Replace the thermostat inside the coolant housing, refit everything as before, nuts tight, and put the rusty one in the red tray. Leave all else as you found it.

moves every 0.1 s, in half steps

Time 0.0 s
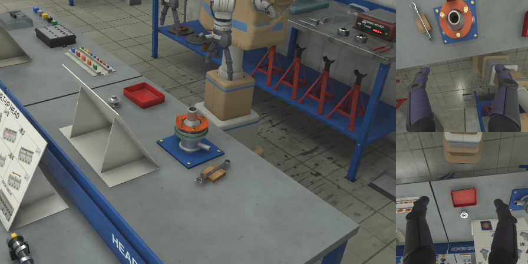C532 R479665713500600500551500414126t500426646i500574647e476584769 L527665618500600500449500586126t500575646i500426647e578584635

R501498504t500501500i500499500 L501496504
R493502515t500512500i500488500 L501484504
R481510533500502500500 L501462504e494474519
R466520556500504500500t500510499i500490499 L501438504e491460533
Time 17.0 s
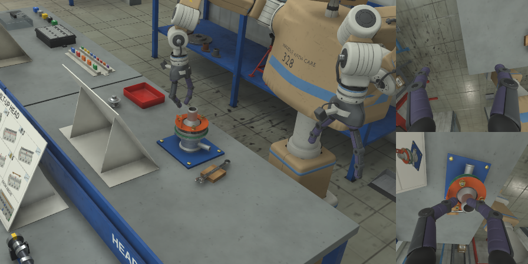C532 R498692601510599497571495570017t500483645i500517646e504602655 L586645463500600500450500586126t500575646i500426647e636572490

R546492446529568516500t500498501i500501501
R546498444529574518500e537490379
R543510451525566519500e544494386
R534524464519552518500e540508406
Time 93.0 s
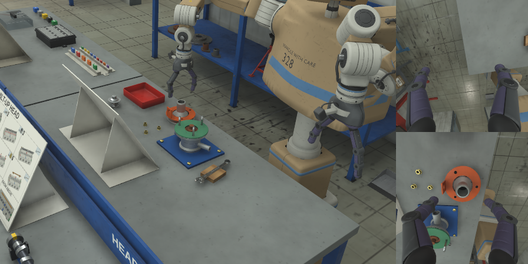C532 R495706652500600500577500564106t500438647i500560648e512618699 L586645463500600500450500586126t500575646i500426647e635572490

R510472463500490498500t500490500i500514499
R509486455500488500500t500496499
R512494451500486500500t500497499
R513496454500486500500t500499499e480484449
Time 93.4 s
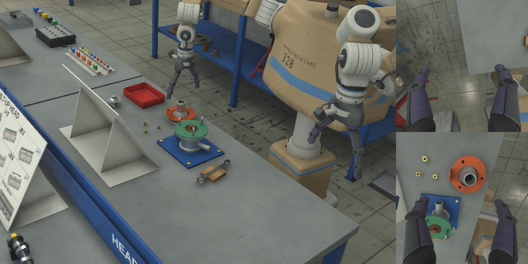C532 R497702643500600500572500570126t500425646i500574647e508615692 L586645463500600500450500586126t500575646i500426647e635572490

R513496454500488500500t500501500
R512496460500488500500
R510498461498488500500
R510498463498490500500e490490461
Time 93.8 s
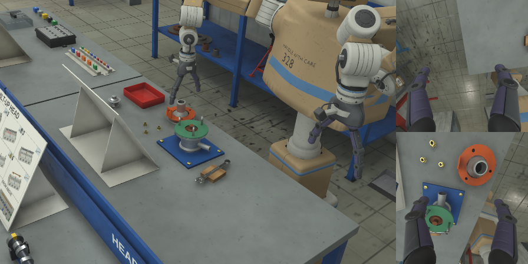C532 R499702634500600500565500576126t500426646i500574647e505613683 L586645463500600500450500586126t500575646i500426647e635572490

R509498465500490500500e491482455
R509498467500490500500e492486458
R509498465500490500500e491494462
R511496466498490500500e494498460
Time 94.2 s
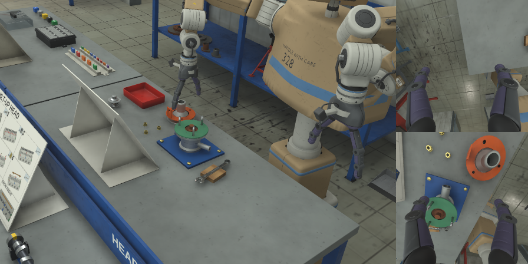C532 R501702627501600501559499581126t500426646i500574647e503610674 L586645463500600500450500586126t500575646i500426647e636572490

R510496463498490500500e495494462
R510498461500488500500e494496458
R511498457500488500500
R513498454500486500500
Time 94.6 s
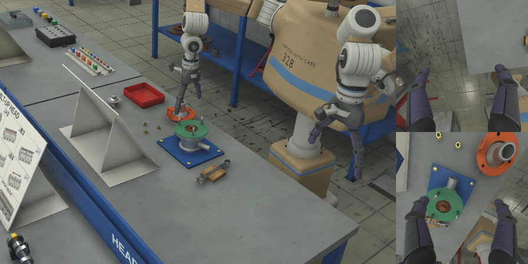C532 R502702618501600501552499585126t500426646i500574647e502609666 L586645463500600500450500586126t500575646i500426647e636572490

R515498448498484500500
R514498444498484502500
R514502444500484502500
R512512451500486500500
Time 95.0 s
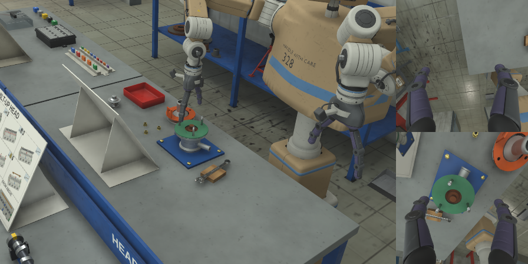C532 R505703606500600501542499591126t500426646i500574647e502609654 L586645463500600500450500586126t500575646i500426647e636572490

R510524461498488500500
R506544479
R504558493
R502554500
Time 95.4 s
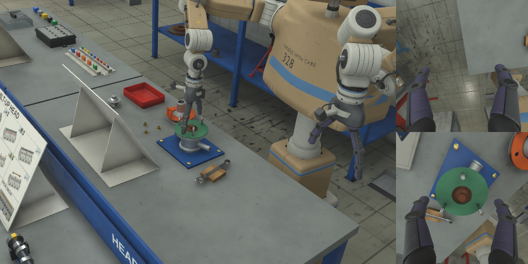C532 R506712600501600501537499593126t500426646i500574647e502615647 L586645463500600500450500586126t500575646i500426647e636572490

R502538502
R502518502500498502500
hold
hold
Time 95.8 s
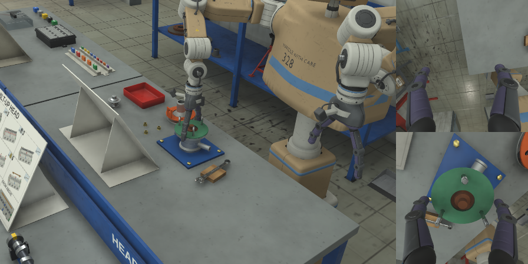C532 R506717600500600501536499593126t500426646i500574647e502619646 L586645463500600500450500586126t500575646i500426647e636572490

hold
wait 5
R501498504
R501498506
hold
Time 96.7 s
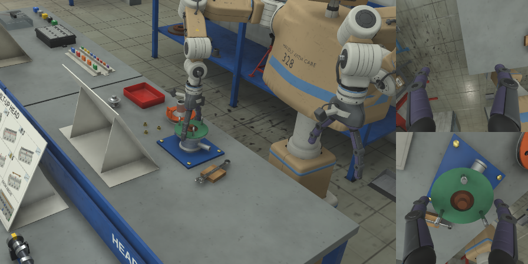C532 R506717600500600500537500593126t500426646i500574647e502619646 L586645463500600500450500586126t500575646i500426647e636572490

hold
hold
Rt500512500i500488500
R500498502t500513500
Ri500490500
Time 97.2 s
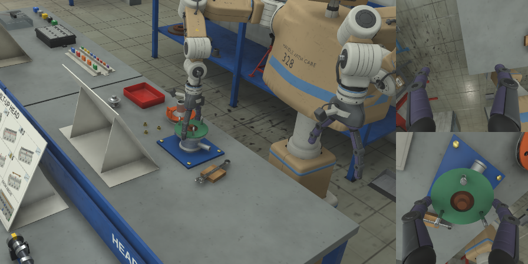C532 R506717601500600500537500593118t500433645i500568646e502619646 L586645463500600500450500586126t500575646i500426647e636572490

Rt500501502i500495503
Rt500506504i500485506
Rt500512505i500478506
R502486502
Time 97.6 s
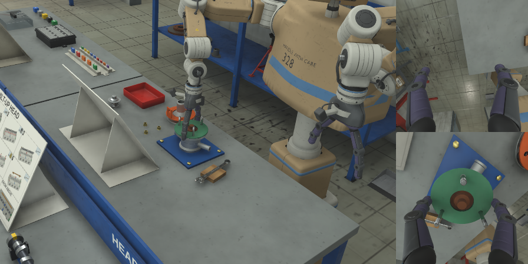C532 R506717601500600500537500593117t500432647i500566648e502619646 L586645463500600500450500586126t500575646i500426647e636572490

R502466502t500514502i500479503
R502448502t500515502
R502440502
R497440505
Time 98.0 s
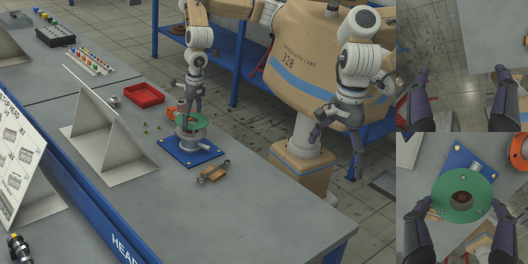C532 R506706601500600500537500593117t500433647i500567648e502613648 L586645463500600500450500586126t500575646i500426647e636572490

R489444512
R473458523
R453482539
R434502554
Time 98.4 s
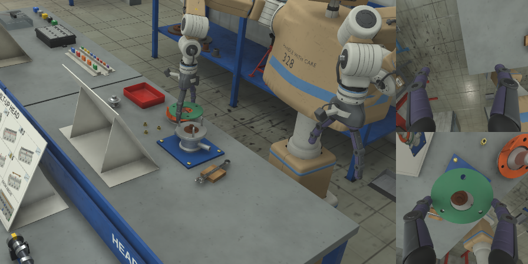C532 R498700606500600500537500593117t500433647i500567648e503608654 L586645463500600500450500586126t500575646i500426647e636572490

R422514562
R417518565
R415520568
R417520567
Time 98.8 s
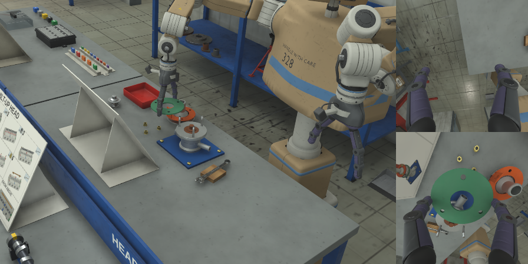C532 R481705619501600500536500593117t500433647i500567648e502612663 L586645463500600500450500586126t500575646i500426647e636572490

R417520565
R425530556
R447548542
R468570528
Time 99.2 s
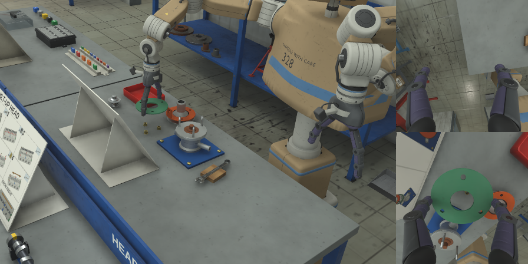C532 R466713630501600500537499593117t500433647i500567648e501617665 L586645463500600500450500586126t500575646i500426647e636572490

R487590514
R499592504
R504578499
R505556497
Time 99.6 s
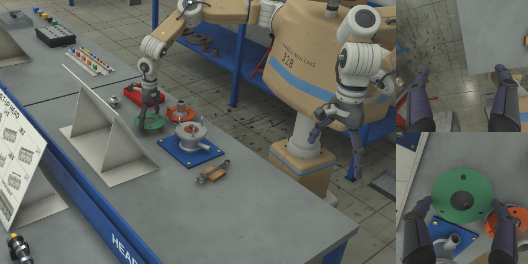C532 R465731631501600501536499593117t500433647i500567648e500629661 L586645463500600500450500586126t500575646i500426647e636572490

R505534497
R504520499
hold
hold
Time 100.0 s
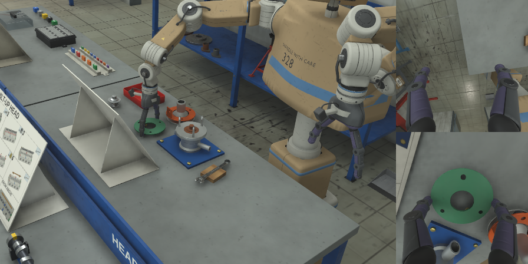C532 R465735631500600500537500593117t500433647i500567648e500632659 L586645463500600500450500586126t500575646i500426647e636572490

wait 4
R504496499
hold
hold
hold
R502498502t500507501i500489502
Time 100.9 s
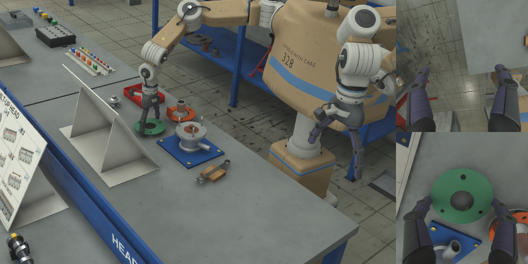C532 R466735631500600500537500593117t500433647i500567648e500632659 L586645463500600500450500586126t500575646i500426647e636572490

Rt500501500i500500501
Rt500498500i500502500
R504496501t500496500i500503500
R504486501t500496500
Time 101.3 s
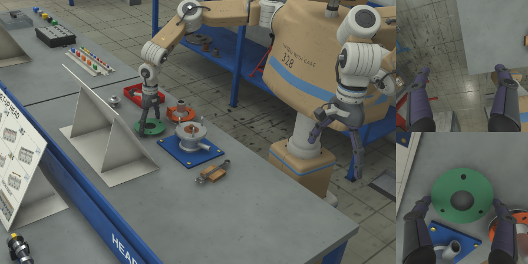C532 R466735631500600500537500593124t500429647i500570648e500632659 L586645463500600500450500586126t500575646i500426647e636572490

R504474501
R502470502t500497500i500501500
R502474502i500502500
R502484502
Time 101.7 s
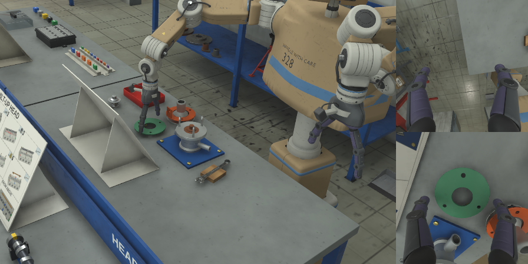C532 R466730631500600500537500593126t500426646i500573647e500629661 L586645463500600500450500586126t500575646i500426647e636572490

Ri500502499
hold
hold
R509482498t500505500i500495500
R516466493t500512500i500488500
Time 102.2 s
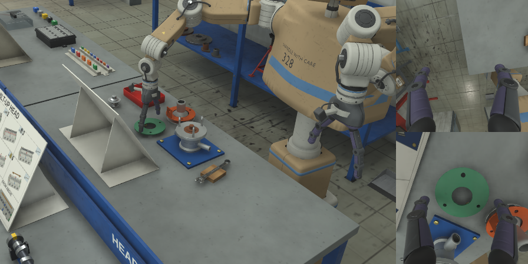C532 R466729630500600500537500593126t500427647i500572647e500628661 L586645463500600500450500586126t500575646i500426647e636572490

R528462483i500488500
R538466475t500509499i500490499
R545470468t500506499i500489499
R545474470t500506500i500489500
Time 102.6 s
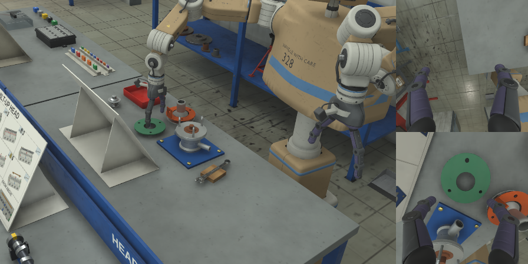C532 R473722626500600500537500593099t500441646i500557646e500623663 L586645463500600500450500586126t500575646i500426647e636572490

R543474470t500506500i500488500
R540476473t500507500i500487500
R538476475t500508500i500488500
R535478477t500508500i500488500
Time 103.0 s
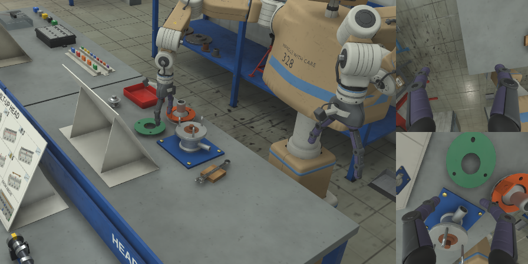C532 R481717619499600500537500593076t500449646i500542646e500621662 L586645463500600500450500586126t500575646i500426647e636572490

R533478476t500508500i500488500
R535478479t500508500i500488500
R535478477t500508500i500489500
R538478475t500511500i500495500
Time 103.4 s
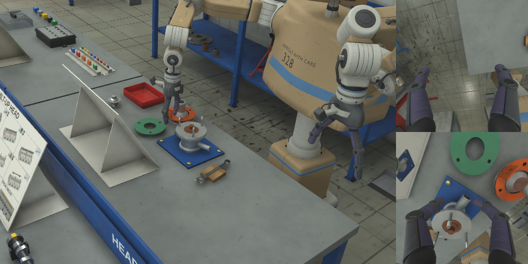C532 R488713614500600500537500593052t500459646i500528647e501618660 L586645463500600500450500586126t500575646i500426647e636572490

R540476473t500512500i500496500
R543472470t500512500
R550470467t500502499i500495499
R554470464t500505498i500489497e505480466
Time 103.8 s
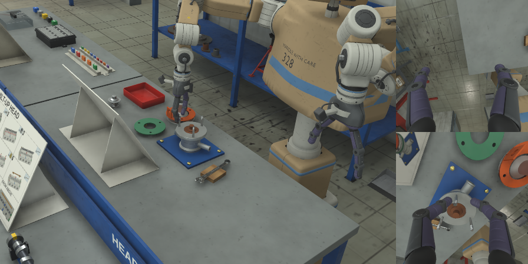C532 R497708607500600500537500593035t500472646i500524646e501616656 L586645463500600500450500586126t500575646i500426647e636572490

R552476466t500503499i500497499e508472459
R545486470t500508499i500494498e508482461
R531510480t500501501i500506502e504502468
R516534491
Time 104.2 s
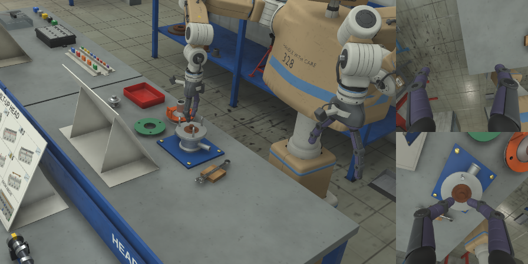C532 R506706601500600501537500593024t500477645i500518645e502612648 L587645463500600500450500586126t500575646i500426647e636572490

R506542499t500498501
R502538502
R501522504
hold
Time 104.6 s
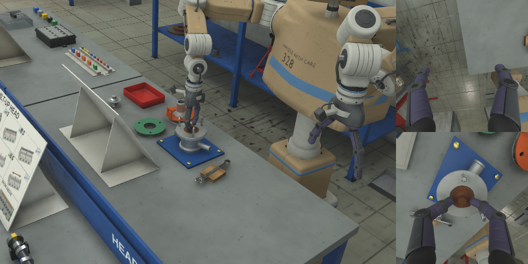C532 R506714600500600501537499593031t500475646i500523647e502618647 L586645463500600500450500586126t500575646i500426647e636572490

hold
hold
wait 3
R499498504
hold
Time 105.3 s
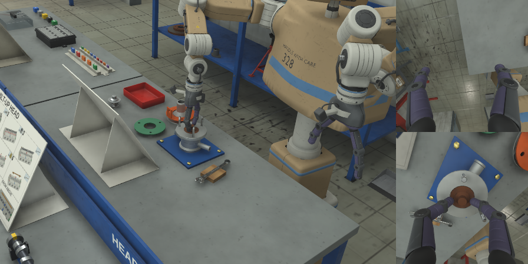C532 R506714600500600500537500593031t500475646i500524647e502618647 L586645463500600500450500586126t500575646i500426647e636572490

hold
hold
Rt500505500i500495500
hold
Rt500505500i500495500
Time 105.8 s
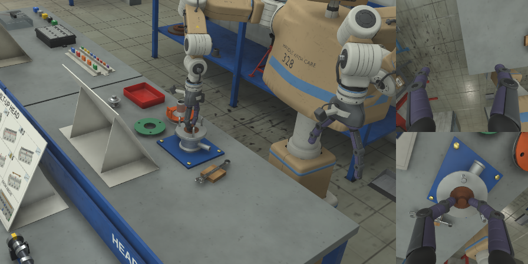C532 R506714600500600500537500593023t500480646i500520647e502618647 L586645463500600500450500586126t500575646i500426647e636572490

Rt500505500i500495500
Rt500504500i500495500
Rt500505500i500495500
Rt500505500i500498500
Rt500502499i500495498
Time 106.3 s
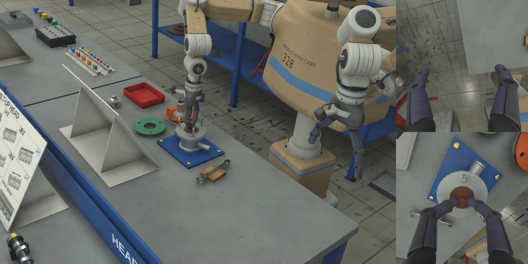C532 R506714600500600500537500593014t500485646i500516647e502618647 L586645463500600500450500586126t500575646i500426647e636572490

Rt500507496i500486494
Rt500513494i500478490
R502482502t500514494i500478490
R502452502t500514494
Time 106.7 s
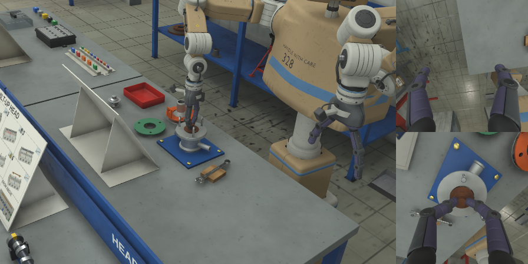C532 R506712600500600500537500593012t500485645i500514646e502617647 L586645463500600500450500586126t500575646i500426647e636572490

R501426504
R498414510
R489422522e511440525
R477448544e510450541
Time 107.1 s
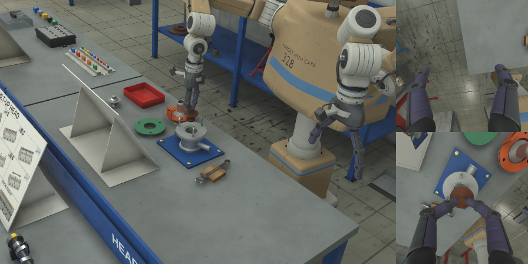C532 R504696603500600500536500593012t500485645i500514646e503606652 L586645463500600500450500586126t500575646i500426647e636572490

R464470568
R451490588
R446502597
R445504601
